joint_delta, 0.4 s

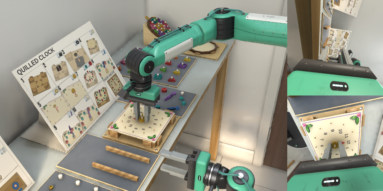R joints 86 13 -91 79 86 -87 -23, 630 12 47, 0 -1 -100, 100 0 0, 24. L joints -10 33 -36 137 -56 -52 158, 476 188 59, 100 1 1, -1 1 100, 44. Torso joints 547. Base. Camera 207 874 768, 36 -75 -55, -91 -42 -3

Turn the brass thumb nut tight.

R498502502501500501917476 L500500500499499501501500 B500500500
